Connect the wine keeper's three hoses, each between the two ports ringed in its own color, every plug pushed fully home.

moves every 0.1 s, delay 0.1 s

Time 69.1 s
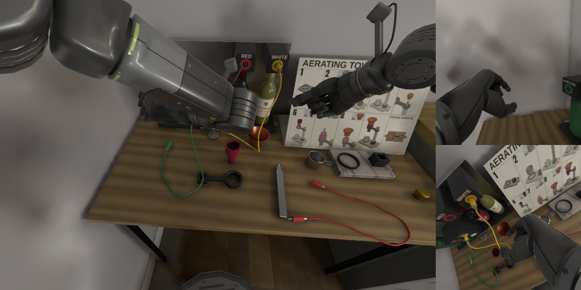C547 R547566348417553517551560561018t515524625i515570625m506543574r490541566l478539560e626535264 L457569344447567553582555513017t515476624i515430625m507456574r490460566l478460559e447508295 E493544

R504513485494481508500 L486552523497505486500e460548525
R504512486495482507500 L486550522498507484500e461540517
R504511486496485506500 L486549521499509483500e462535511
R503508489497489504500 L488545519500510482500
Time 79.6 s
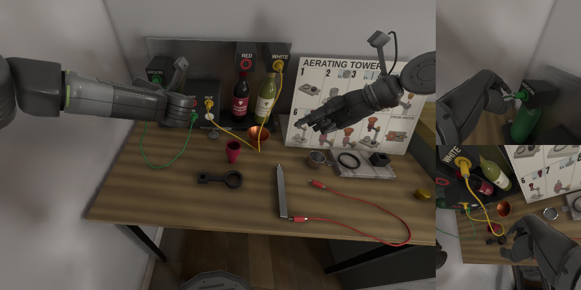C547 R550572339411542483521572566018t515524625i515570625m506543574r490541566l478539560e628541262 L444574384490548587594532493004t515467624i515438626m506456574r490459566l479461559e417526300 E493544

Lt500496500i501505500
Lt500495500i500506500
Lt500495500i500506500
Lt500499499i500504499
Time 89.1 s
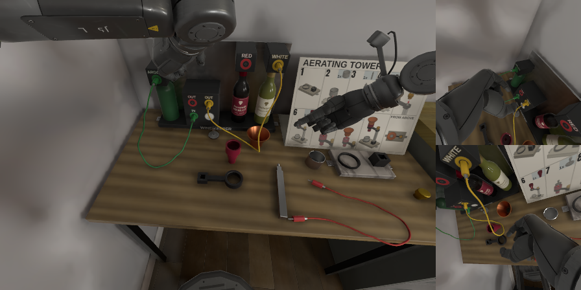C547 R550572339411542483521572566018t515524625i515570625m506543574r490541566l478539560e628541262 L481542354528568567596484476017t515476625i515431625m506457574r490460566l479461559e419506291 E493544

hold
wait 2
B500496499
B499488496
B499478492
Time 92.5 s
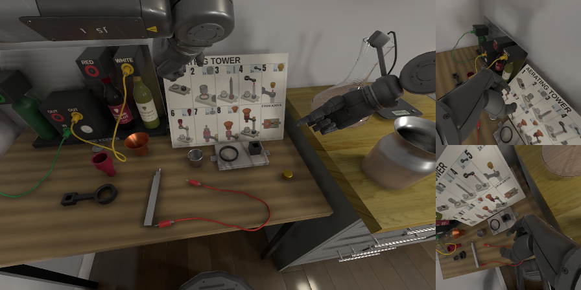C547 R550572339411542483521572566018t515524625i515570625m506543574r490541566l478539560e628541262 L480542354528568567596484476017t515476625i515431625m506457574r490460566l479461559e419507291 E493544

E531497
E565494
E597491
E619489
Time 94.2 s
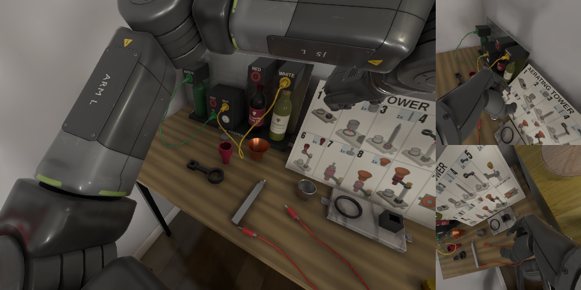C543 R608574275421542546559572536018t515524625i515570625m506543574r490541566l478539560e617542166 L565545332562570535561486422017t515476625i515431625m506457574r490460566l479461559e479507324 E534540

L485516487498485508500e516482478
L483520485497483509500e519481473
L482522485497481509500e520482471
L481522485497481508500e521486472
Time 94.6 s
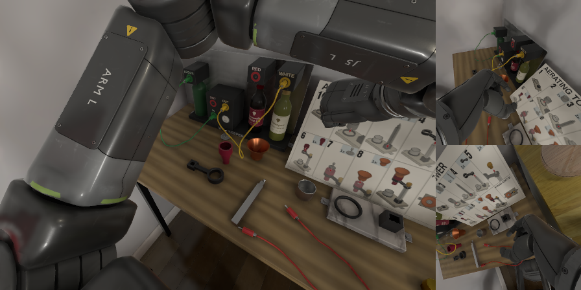C543 R608574275421542546559572536018t515524625i515570625m506543574r490541566l478539560e617542166 L558553327545577544577491437017t515476625i515431625m506457574r490460566l479461559e485500315 E534540

L481522485497480508500e522499483
L481523486496480507500e523516498
L482525486496480507500e522528509
L482525487496480506500e520525506
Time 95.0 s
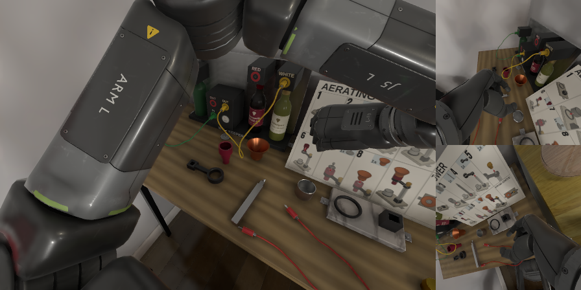C542 R608574276421542546559572536018t515524625i515570625m506543574r490541566l478539560e617542167 L551562322525583550591497460017t515476625i515431625m506457574r490460566l479461559e493504313 E534540

L482525486496479505500e517516499
L482524486496479504500e514509495
L482524485496479503500e513510497
L482525486496479503500
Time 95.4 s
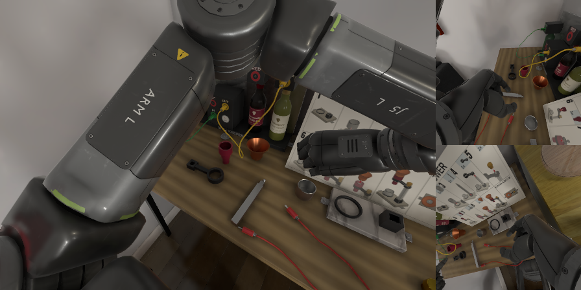C543 R608574275421542546559572536018t515524625i515570625m506543574r490541566l478539560e616542167 L544572316506586550599501486017t515476625i515431625m506457574r490460566l479461559e498509312 E534540

L482526487496479502500
L482526488496479501500e505521511
L482525488496479501500e502525515
L482524488496479500500e499529519
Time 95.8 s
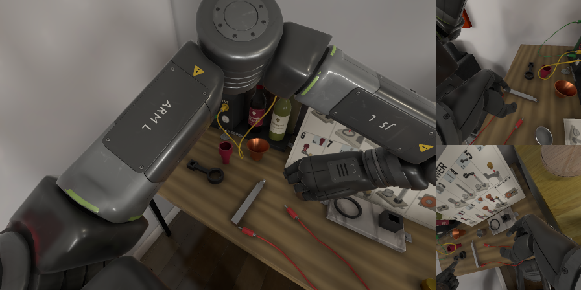C542 R608574276421542546559572536018t515524625i515570625m506543574r490541566l478539560e616542167 L536582311491588546599503514017t515476625i515431625m506457574r490460566l479461559e500516316 E534540

L482525488497479500500e495529520
L482525488497479499500e495517513
L482526489497479498500e493505508
L483525489497479498500
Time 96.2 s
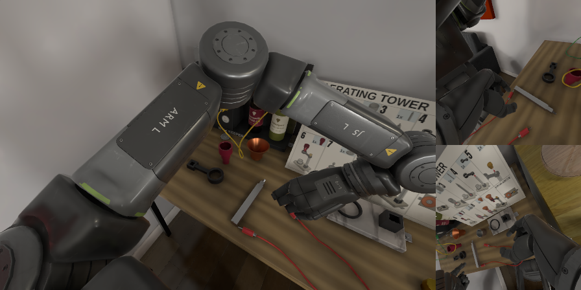C543 R608574275421542546559572536018t515524625i515570625m506543574r490541566l478539560e616542166 L530592306479590538591504541017t515476625i515431625m506457574r490460566l479461559e498523321 E534540

L484524489497479497500
L484525490497479497500e486519518
L485525491497479496500e484519518
L485526491498479496500e483518517
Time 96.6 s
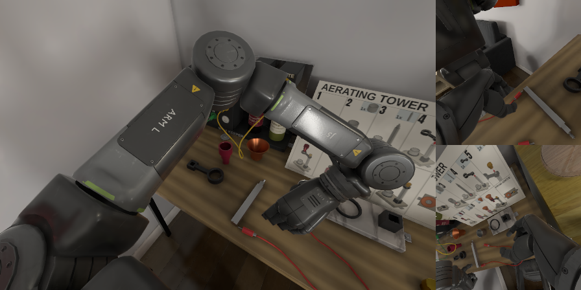C542 R608574276421542546559572536018t515524625i515570625m506543574r490541566l478539560e617542167 L524603302474592528576502564017t515476625i515431625m506457574r490460566l479461559e493529328 E534540

L486526492498480496500
L488525493498480496500
L490523494498482496500e480518515
L492520496499484496500e482524514
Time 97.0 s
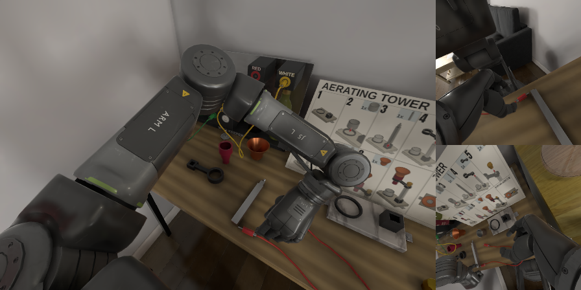C543 R608574275421542546559572536018t515524625i515570625m506543574r490541566l478539560e616542166 L519612299472594519557501582017t515476625i515431625m506457574r490460566l479461559e486535333 E534540

L495515498499488497500
L497509499499492498500
L499504500
hold
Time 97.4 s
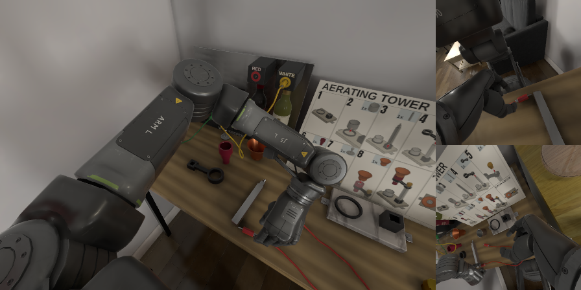C543 R608574275421542546559572536018t515524625i515570625m506543574r490541566l478539560e617542166 L519617298472595514547500588017t515476625i515431625m506457574r490460566l479461559e482540336 E534540

hold
hold
L498499500
L496501501
L493504503
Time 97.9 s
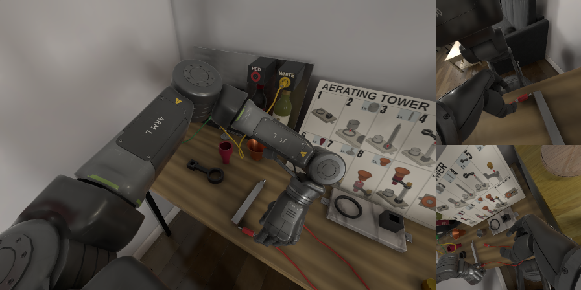C543 R608574275421542546559572536018t515524625i515570625m506543574r490541566l478539560e617542166 L518617298473595514547500588017t515476625i515431625m506457574r490460566l479461559e482540336 E534540

L489512505
L487521507
L488524507t500494500i500504500
L493520504
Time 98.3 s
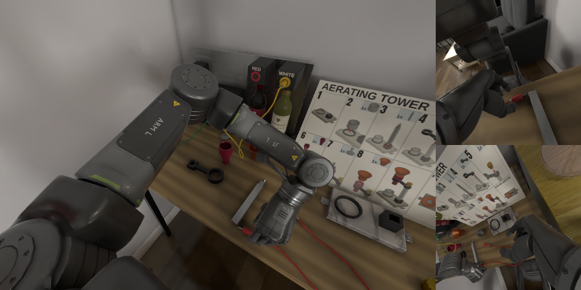C543 R608574275421542546559572536018t515524625i515570625m506543574r490541566l478539560e617542166 L514624301473595514547500588016t515475625i515431625m506457574r490460566l479461559e480544338 E534540

L496512501t500494500i500504500
L499505500t500495500i500504500
L499501500t500495500i500504500
Lt500495500i500505500
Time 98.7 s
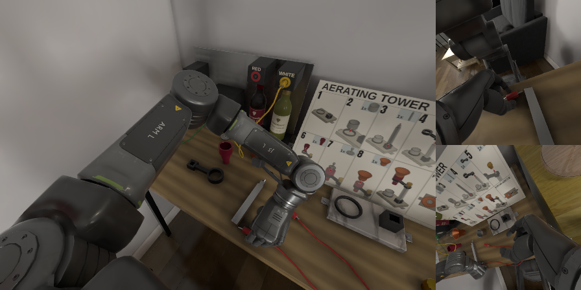C543 R608574275421542546559572536018t515524625i515570625m506543574r490541566l478539560e617542166 L514627301473595514547500588007t516469625i516436625m506457574r490460566l479461559e480546338 E534540

Lt499494500i500505500
L498501500t499494499i500501500
Lt500494498i501504499
Lt501488495i502511496m500500497r500499498l500500498
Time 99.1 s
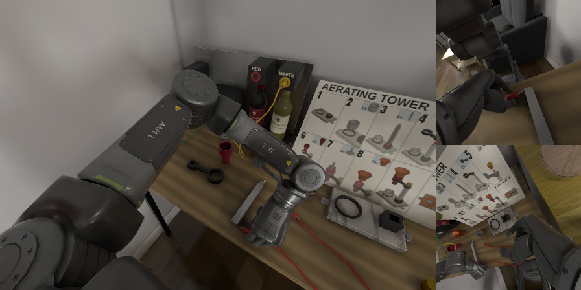C543 R608574275421542546559572536018t515524625i515570625m506543574r490541566l478539560e617542166 L514627302473595515547500588004t516466625i516438626m506456574r490460566l479461559e479546338 E534540

L498501499500500500500t501483493i503518493r500500497l501500497
Lt501482493i503518493m500500497
Lm500500497r500500497l501499497
L499499499m500500497r500500497
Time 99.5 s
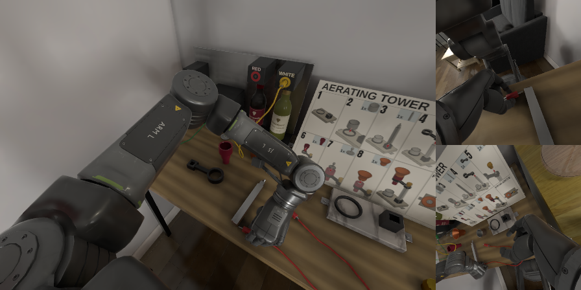C543 R608574275421542546559572536018t515524625i515570625m506543574r490541566l478539560e617542166 L514628301473595515547500588002t516465624i517440625m506456571r490460563l479461556e479546338 E534540

L499495500t501483494m500500497l500500498
L499488501m500500497r500500497l500500498
L499479504500501500500t501488496i501512496m500500497l500500498
L498471506500502499500t501493498i500507498m500500497r500499497l500499498
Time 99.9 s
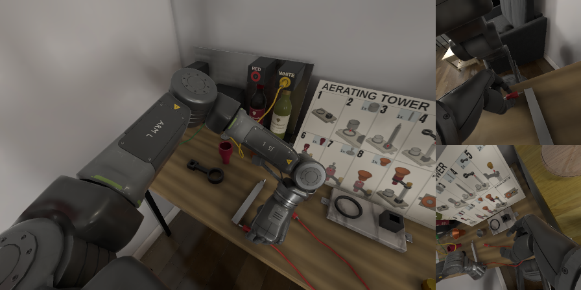C543 R608574275421542546559572536018t515524625i515570625m506543574r490541566l478539560e617542166 L514624302473595515547500588002t516465624i517439625m506456567r490460559l479460554e479544338 E534540

L494462512500506499500m500500497l500499498
L488454517501511498500
L481453523501516497500m500499498r500499499l500499499
L474457527501519497500t501490497i501510497
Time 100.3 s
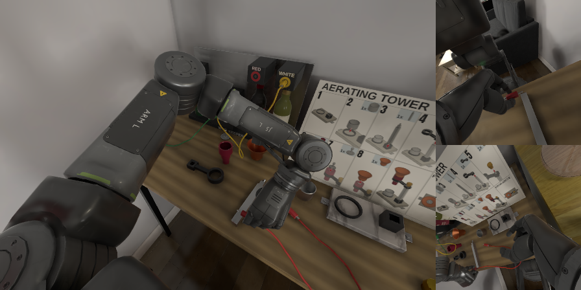C543 R608574275421542546559572536018t515524625i515570625m506543574r490541566l478539560e617542166 L510608308478596519558498581003t516466624i516439625m506456564r490459557l478459552e472534339 E534540

L469463531501520497500t501489497i501511496r500499499
L465468533501521497500t502487496i502513496r499499499
L462474534501521497500t502485495i503515495e456484500
L460478535501521497500t502483494i503516494r500499499e453486498
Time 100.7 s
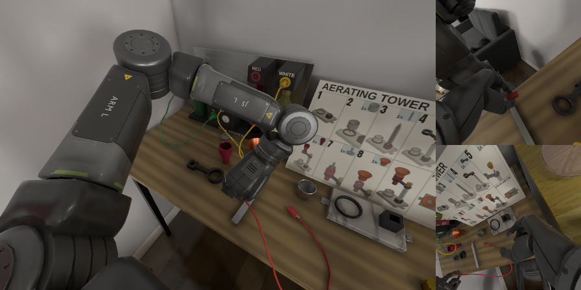C543 R608574275421542546559572536018t515524625i515570625m506543574r490541566l478539560e617542166 L499596321488596524578494563003t516465624i516439625m507455563r490458556l478458551e456526339 E534540

L459482537501520497500i503517494e452481493
L459484538501520497500t502483494e450486491
L460486541502520497500e447495491
L462488543502521497500e448505491
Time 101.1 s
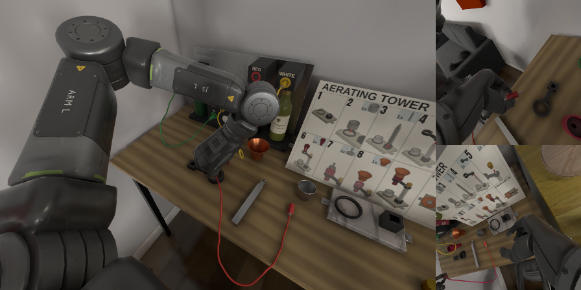C543 R608574275421542546559572536018t515524625i515570625m506543574r490541566l478539560e617542166 L484589335500596527591489540003t516465624i517440625m506455563r490457556l478458551e437522337 E534540

L465491546502520497500e451509490
L469494548501521497500e455511489
L474497551501520497500
L479499554501521497500
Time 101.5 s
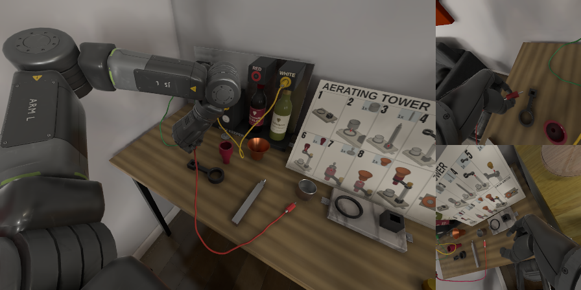C543 R608573275421542546559572536018t515524625i515570625m506543574r490541566l478539560e617542166 L473587353512596526598484514003t516465624i517440625m506455563r490457556l478458551e419526333 E534540

L485503556502521497500
L490507556502521497500
L496510556502520496500
L501511557502520496500
